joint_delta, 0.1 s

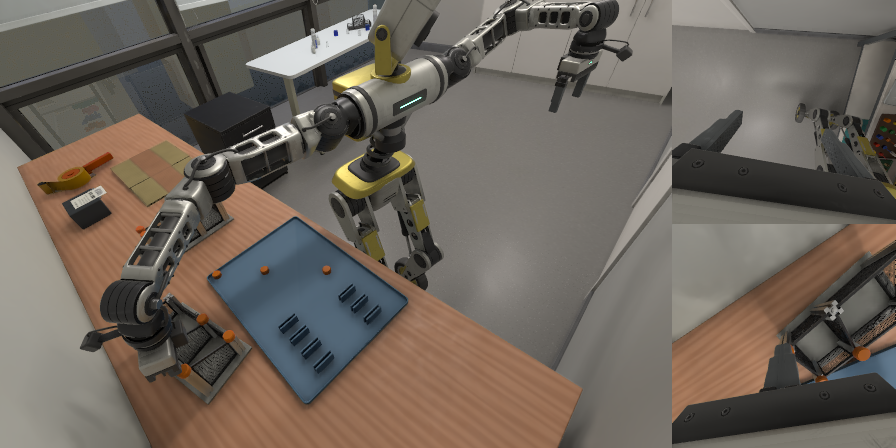R joints 49 94 -54 53 -93 83 58, 254 -760 970, -2 -17 -98, -99 13 0, 0. L joints 39 103 -24 116 106 -99 21, 300 431 1069, 0 0 -100, 0 -100 0, 110. Torso joints 417. Base. Camera 676 -583 1551, -63 34 -70, 58 80 -13

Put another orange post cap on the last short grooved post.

R512505527504478533502540 L500500499500500501500500
